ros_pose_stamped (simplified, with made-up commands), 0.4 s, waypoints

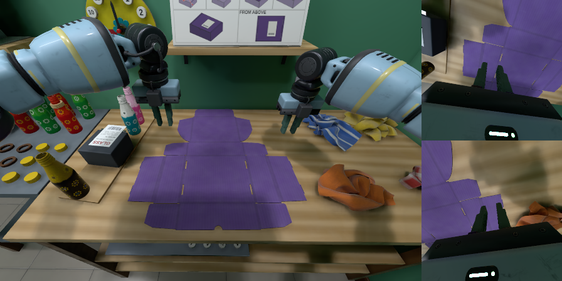R 641 -260 905, 0 0 -100, 0 -100 0, 21. L 619 140 956, -1 0 -100, 1 -100 0, 21. Base. Head 0 43. Camera 218 0 1250, 73 0 -68, 0 -100 0
right_pose: {position: {x: 0.6415, y: -0.2601, z: 0.9051}, orientation: {x: -1.000, y: 0.001, z: 0.002, w: 0.000}}
right_gripper: {position: 0.0213}
left_pose: {position: {x: 0.6189, y: 0.1397, z: 0.9556}, orientation: {x: 1.000, y: 0.004, z: -0.003, w: 0.001}}
left_gripper: {position: 0.0213}
base: {forward: 0.0000, left: 0.0000, turn_left: 0.000}
head: {pan: 0.001, tilt: 0.752}

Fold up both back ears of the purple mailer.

right_pose: {position: {x: 0.6645, y: -0.2538, z: 0.8642}, orientation: {x: -1.000, y: 0.001, z: 0.000, w: 0.000}}
right_gripper: {position: 0.0005}
left_pose: {position: {x: 0.6617, y: 0.1942, z: 0.8722}, orientation: {x: 1.000, y: 0.004, z: -0.004, w: -0.001}}
left_gripper: {position: 0.0005}
head: {pan: -0.002, tilt: 0.751}
